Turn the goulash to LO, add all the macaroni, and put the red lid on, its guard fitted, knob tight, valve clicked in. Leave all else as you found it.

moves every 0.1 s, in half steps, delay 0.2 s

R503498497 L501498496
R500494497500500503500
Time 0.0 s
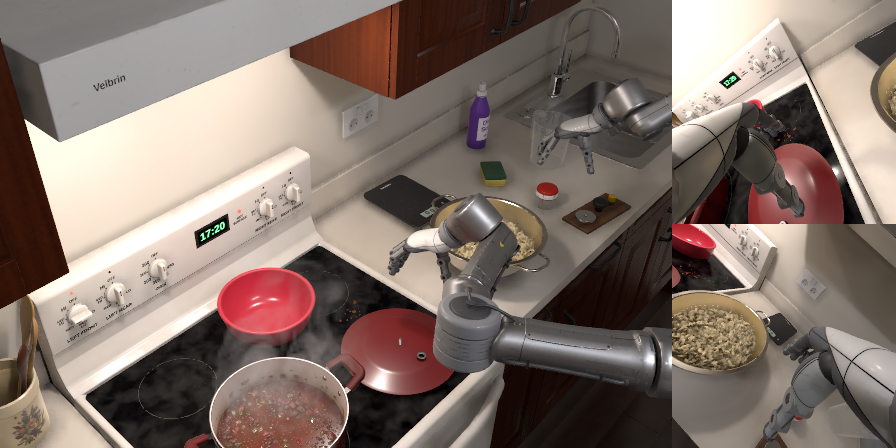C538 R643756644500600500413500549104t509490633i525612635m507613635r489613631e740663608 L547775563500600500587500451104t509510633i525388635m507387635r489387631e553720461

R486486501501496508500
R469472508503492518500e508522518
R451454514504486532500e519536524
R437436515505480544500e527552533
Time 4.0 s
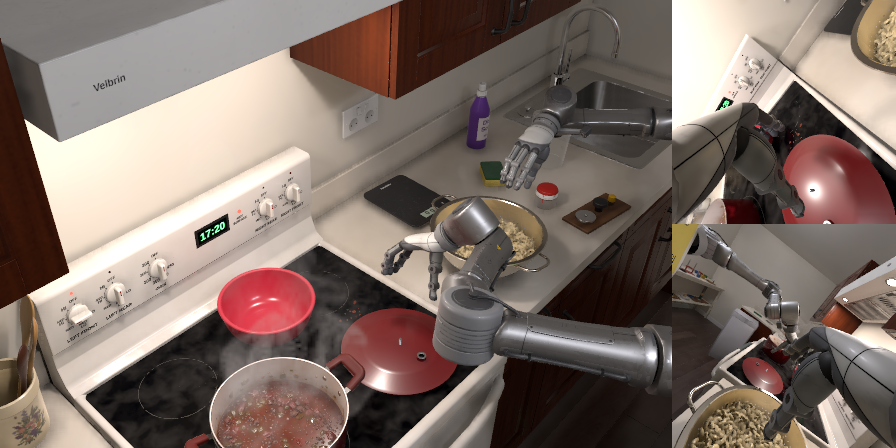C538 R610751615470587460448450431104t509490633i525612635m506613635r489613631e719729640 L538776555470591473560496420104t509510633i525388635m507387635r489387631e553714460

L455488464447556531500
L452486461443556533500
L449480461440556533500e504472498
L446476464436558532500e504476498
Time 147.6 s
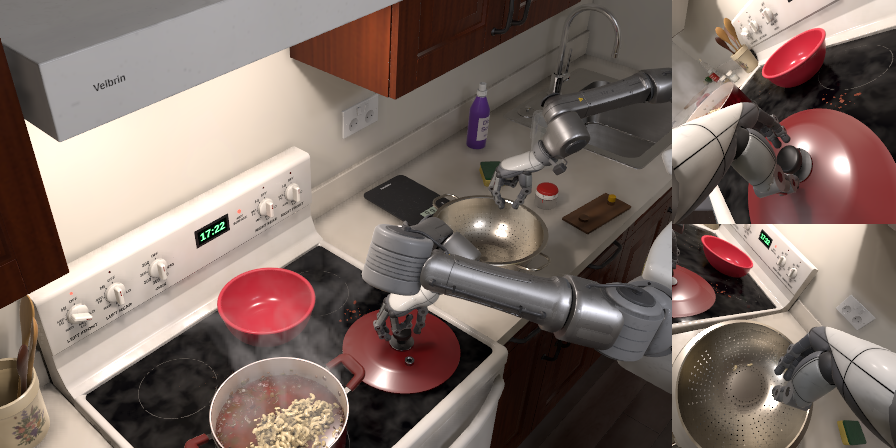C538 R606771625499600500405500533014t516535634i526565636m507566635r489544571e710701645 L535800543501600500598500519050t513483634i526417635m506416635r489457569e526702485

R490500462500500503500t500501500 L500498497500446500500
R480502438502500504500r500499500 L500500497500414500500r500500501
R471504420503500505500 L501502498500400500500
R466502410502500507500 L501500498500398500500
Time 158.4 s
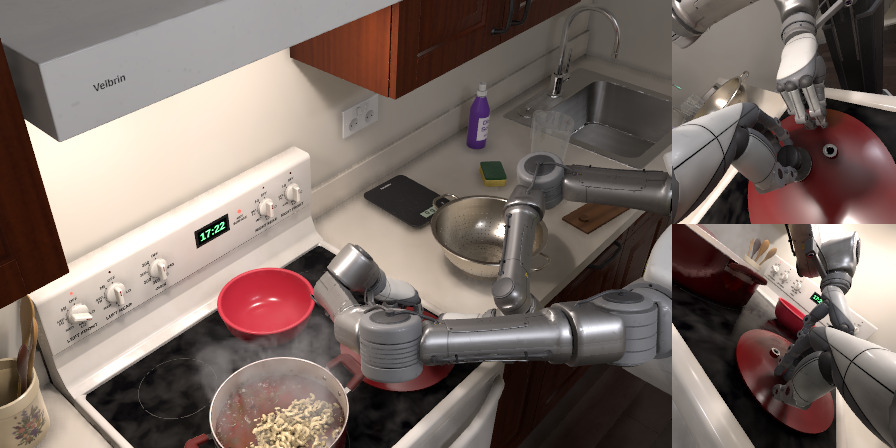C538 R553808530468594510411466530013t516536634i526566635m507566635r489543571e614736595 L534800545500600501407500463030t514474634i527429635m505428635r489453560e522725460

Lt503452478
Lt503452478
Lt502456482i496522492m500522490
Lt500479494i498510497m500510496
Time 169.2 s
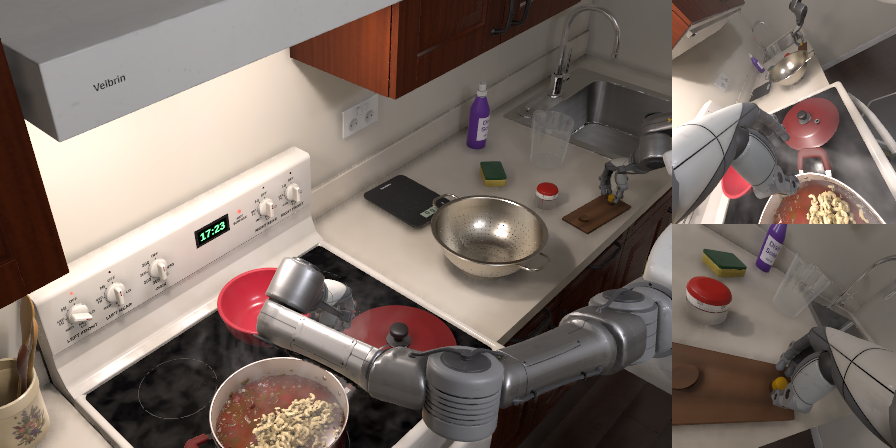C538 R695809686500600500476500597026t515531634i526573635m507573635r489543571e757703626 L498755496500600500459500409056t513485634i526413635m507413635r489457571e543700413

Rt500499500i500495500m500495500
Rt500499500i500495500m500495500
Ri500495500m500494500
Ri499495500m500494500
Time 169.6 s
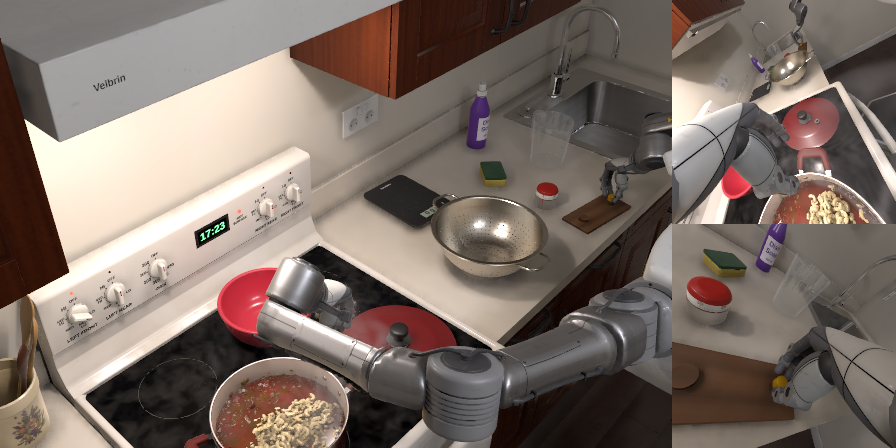C538 R695809686500600500476500597018t515531635i526566635m507566636r489543571e758703626 L498755496500600500459500409056t513485634i526413635m507413635r489457571e543700413

Ri499495500m500499500
Ri500495500
Ri500495500
hold
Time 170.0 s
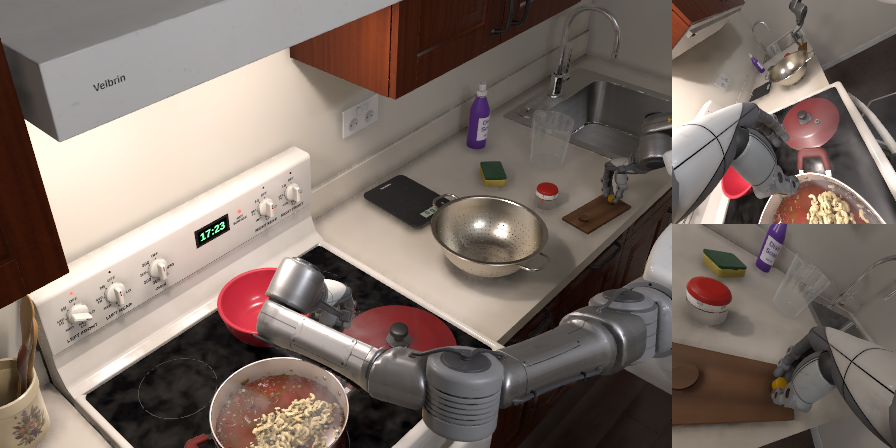C538 R695809686500600500476500597016t515530635i526560636m507564636r489543571e757703626 L498755496500600500459500409056t513485634i526413635m507413635r489457571e543700413

Rt501513497i499496498m499494498r500500499
Rt502520494i498493496m499491496r500500497
Rt502520494m499491496
Rt502521493i498491496m500490495r500500497
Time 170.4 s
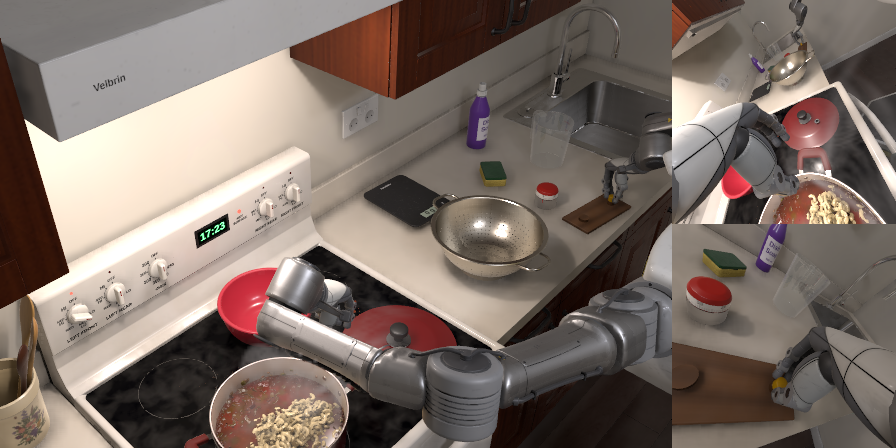C538 R695809686500600500476500597012t516533634i526559635m506563636r489543570e757703626 L498755496500600500459500409056t513485634i526413635m507413635r489457571e543700413

Rt502520494r500500497
Rt501520494r500500497
Rt501520494m499489495r500500497
Rt501520494r500501497
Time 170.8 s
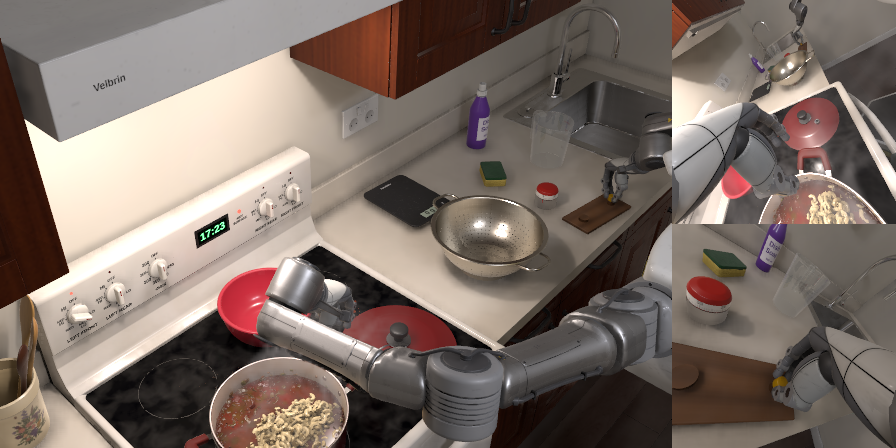C538 R695809686500600500476500597011t516533634i526559635m507563635r489543566e757703626 L498755496500600500459500409056t513485634i526413635m507413635r489457571e543700413

R501494498t501520494r500501497
R501470498t501519494r500501497
R498442496t501519494r500501498
R489420488500496500500t501519494r500501498
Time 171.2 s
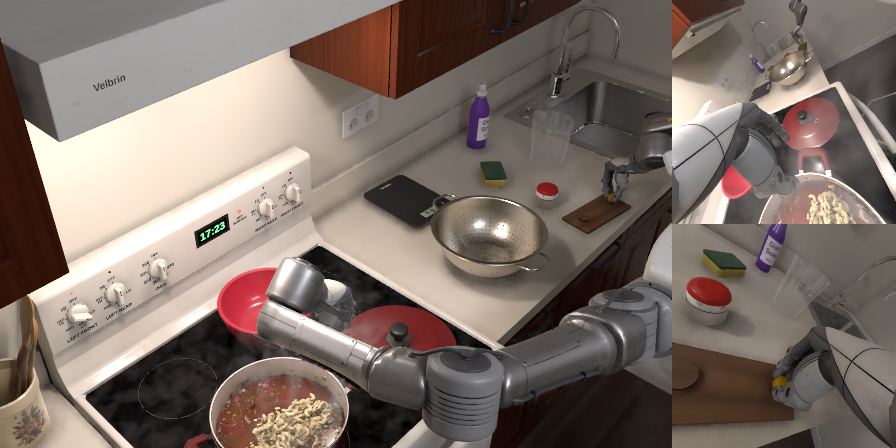C538 R695807687501600500476500597011t516534634i526559635m507563635r489544562e758702625 L498755496500600500459500409056t513485634i526413635m507413635r489457571e543700413

R478412476500494500500t501519494r500501499
R457426458499490502500t501522492i497489496m499488494r499502499
R437448441499484502500t502525491i497488495m499487493
R428460433500482500500t502528490i497487495m499485493r500501500
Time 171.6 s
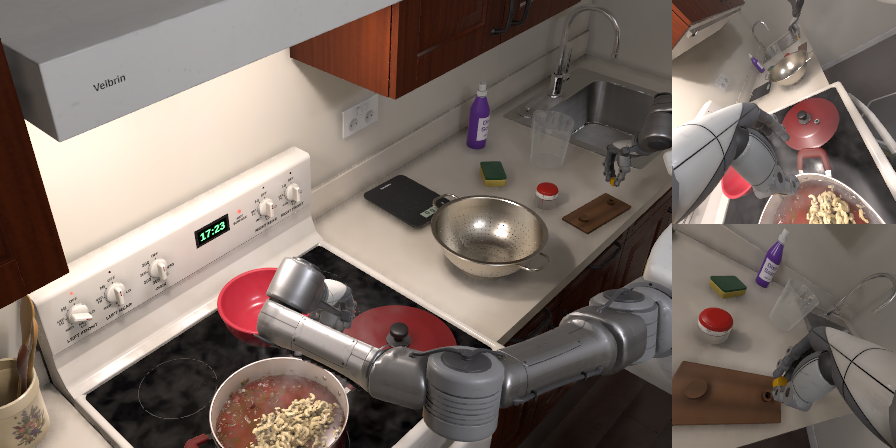C538 R688788680500600500470500595011t516534634i526559635m506563635r489546560e763696619 L498755496500600500459500409056t513485634i526413635m507413635r489457571e543700413

R427464432500482500500t502527490
R425464430499482502500t502527490
R427464429499482502500t501526490m501484492
R427466429500482500500t501526490
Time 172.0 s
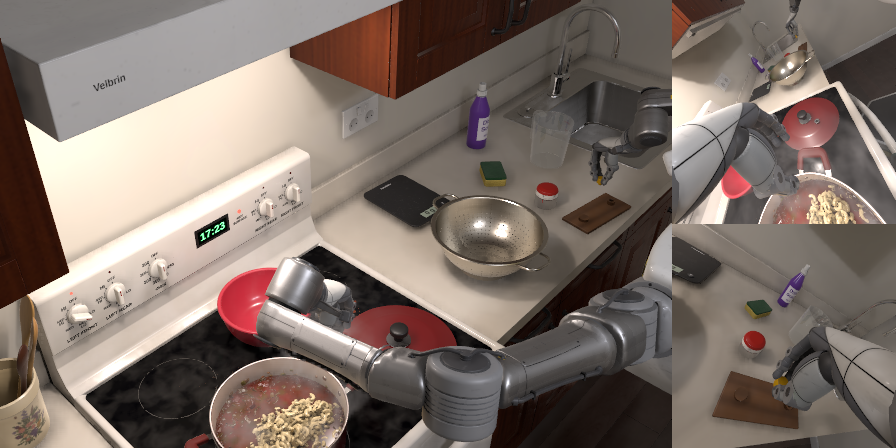C538 R671780665500600501457499590009t516535634i526557635m505563636r489547560e761696620 L498755496500600500459500409056t513485634i526413635m507413635r489457571e543700413

R427468429498482499500t501526490
R427470429497482500500t501526490
R426474426499480502500t501526490e447502537
R426478426500480500500t501526490e438504542
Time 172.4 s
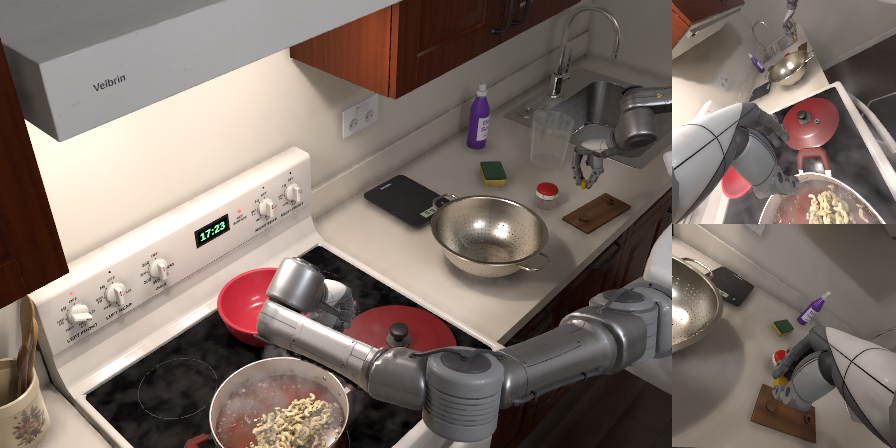C538 R655774649500600500445500584009t516534634i526557635m508563636r489547560e754698627 L498755496500600500459500409056t513485634i526413635m507413635r489457571e543700413

R426482426500480500500t501526490
R426488423499480502500t501526490
R427490422499480502500t501526490
R427494422500480500500t501526490
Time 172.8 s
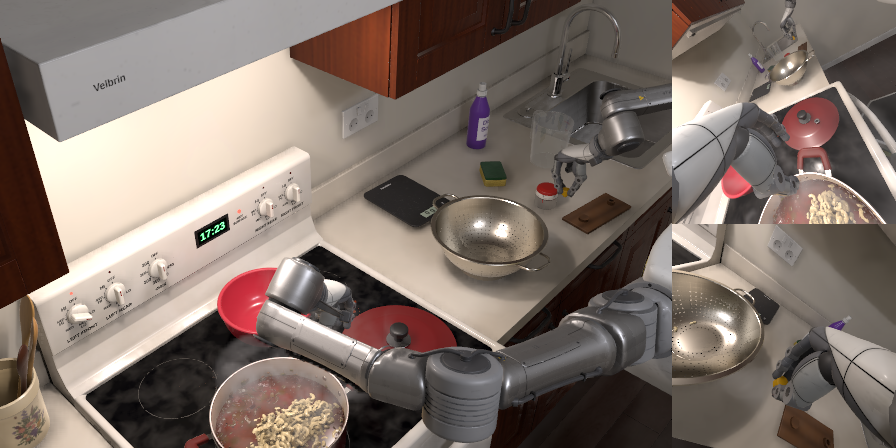C538 R640771635500600501435500576009t516534634i526557635m508563636r489547560e740699636 L498755496500600500459500409056t513485634i526413635m507413635r489457571e543700413

R427498422500480500500t501526489
R427500422499480502500t501526489e390508530
R429500423499480502500t501526490
R429498423499480502500t501526490i496489495
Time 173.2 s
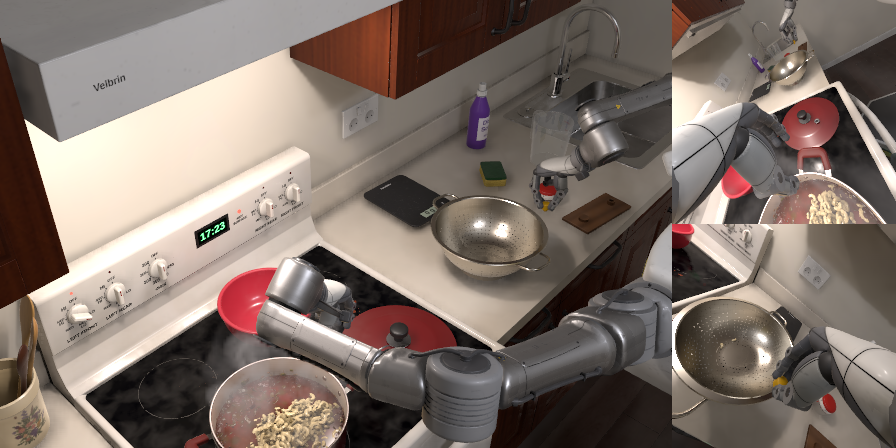C538 R621770616500600501423500564009t516534634i526557635m508563636r489547560e717702644 L498755496500600500459500409056t513485634i526413635m507413635r489457571e543700413

R430498422499480502500t501526490
R429498423500480500500t501526490
R429500423500480500500t501526490
R429498423499480502500t500523492i498491496m498485492e391502483
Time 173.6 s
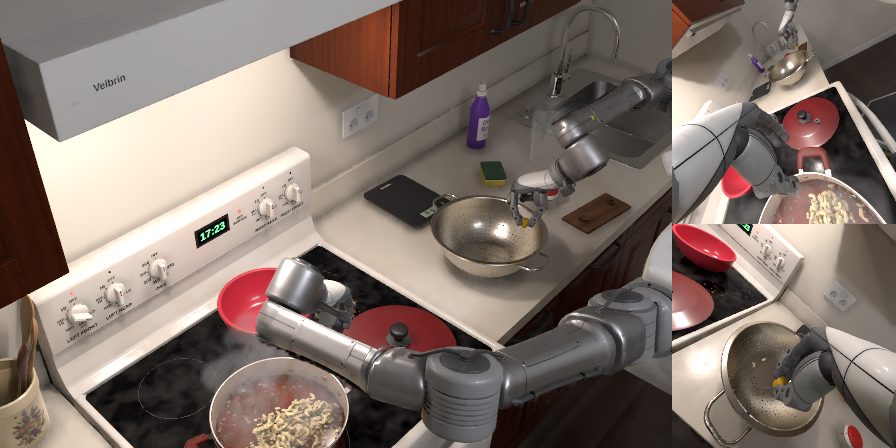C538 R607770601500600500415500553010t516534634i525557635m508563636r489547560e692704646 L498755496500600500459500409056t513485634i526413635m507413635r489457571e543700413

R430498422499480502500t500520494i498492497m498487494e393504477
R430498422499480502500t500522492i498491496m499486492e399510474
R429498423499480502500t500525491i497490496m500484492
R430498424500480503500t500526490i497489495m500484491
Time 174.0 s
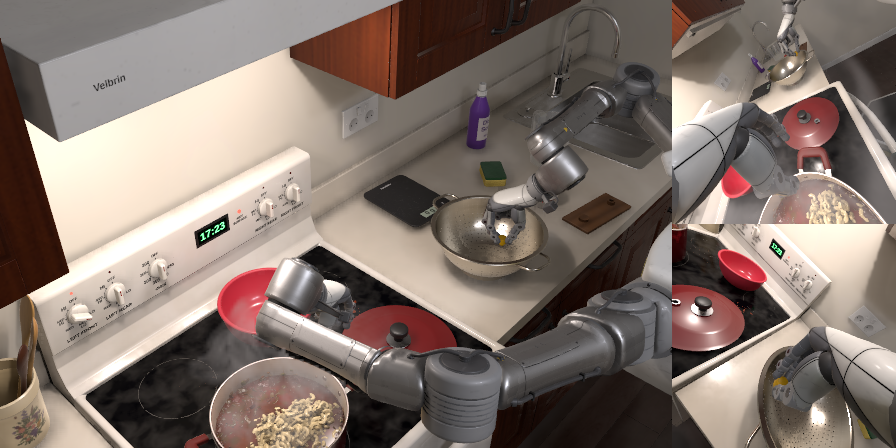C538 R590770584501600500408501539010t516534634i526558635m506563636r489547560e668705641 L498755496500600500459500409056t513485634i526413635m507413635r489457571e543700413

R430500424500480503500t500526490
R429504423499482502500t500526490
R429508426499482502500t500526490
R431518427500484503500t500526490
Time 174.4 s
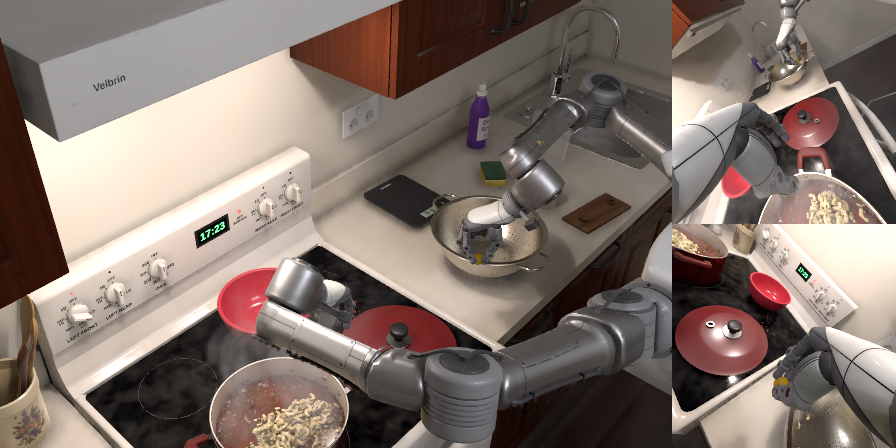C538 R572771565501600500403501524009t516534634i525557635m506563635r489547560e648707632 L498755496500600500459500409056t513485634i526413635m507413635r489457571e543700413

R432526429500486503500t500526490
R432532431499486502500t500526490
R434538433497488503500t500526490
R435546434499490504500t499526490
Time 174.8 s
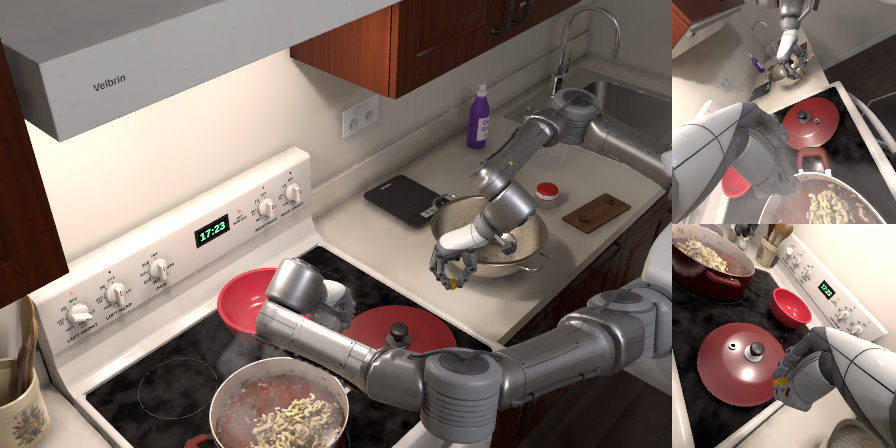C538 R556777549502600500401501513009t516534634i525557635m506563635r489547560e631712619 L498755496500600500459500409056t513485634i526413635m507413635r489457571e543700413

R437552438500492503500t499526490
R442552442500492503500t499526490
R446546449499492504500t499526490
R459538459t499526490
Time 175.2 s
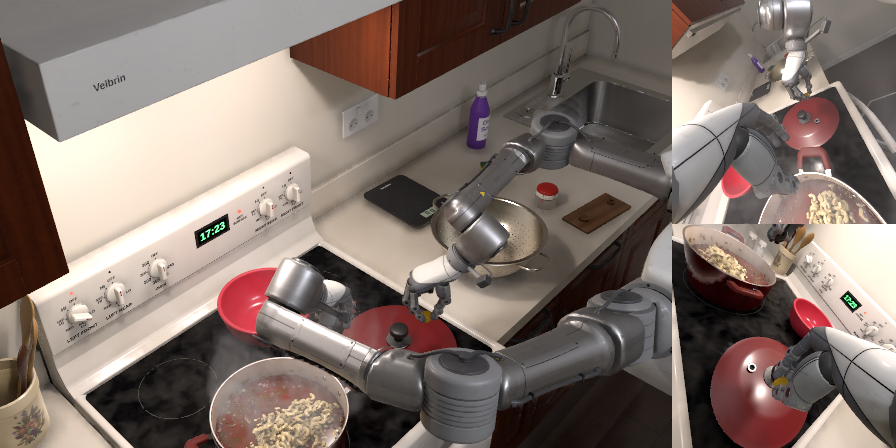C538 R544787536501600501400501507009t516534634i525557635m506563635r489547560e619719605 L498755496500600500459500409056t513485634i526413635m507413635r489457571e543700413

R471526472499496502500t499526490
R485512487t499526490
Rt499526490
Rt498523492i498491497m500485493
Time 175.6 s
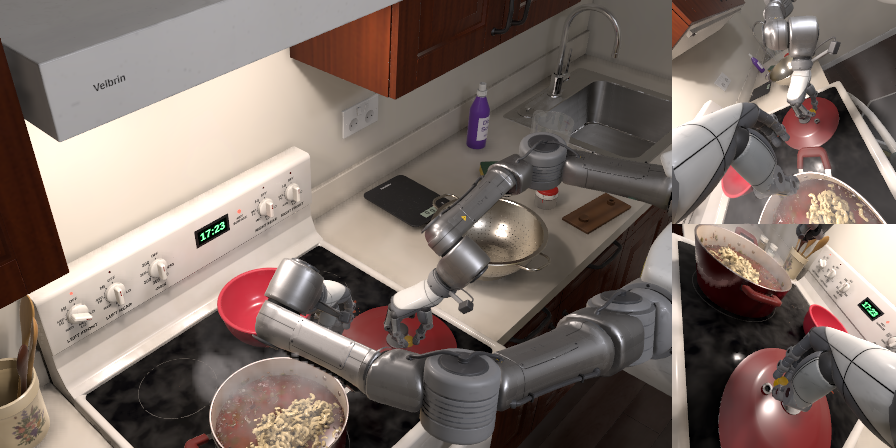C538 R536794529501600500400501503009t516534634i525557635m506563635r489547560e614724597 L498755496500600500459500409056t513485634i526413635m507413635r489457571e543700413

Rt497518494i498494497m500487494
Rt497518494
Rt497518494
Rt497518494m499487494
